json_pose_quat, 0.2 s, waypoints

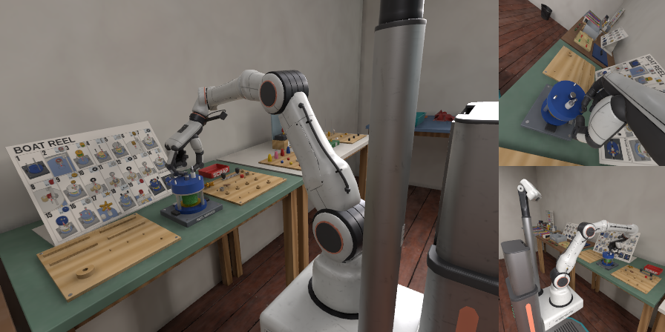R 647 11 117, 0 1 -100, 14 99 1, 12, tips 25 44 154, 25 93 158, 9 62 105, -14 57 94, -30 55 84. Base. Camera -159 533 426, 66 -69 -30, -74 -67 -8
{"arm": {"position": [0.647, 0.011, 0.117], "rotation": [0.001, 0.068, 0.998, 0.004], "gripper": 0.012, "thumb": [0.025, 0.044, 0.154], "index": [0.025, 0.093, 0.158], "middle": [0.009, 0.062, 0.105], "ring": [-0.014, 0.057, 0.094], "little": [-0.030, 0.055, 0.084]}, "base": [0.000, 0.000, 0.000]}

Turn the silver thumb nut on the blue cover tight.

{"arm": {"position": [0.668, 0.024, 0.116], "rotation": [-0.001, 0.072, 0.997, 0.003], "gripper": 0.010, "index": [0.025, 0.086, 0.156], "ring": [-0.014, 0.058, 0.093], "little": [-0.031, 0.056, 0.084]}}
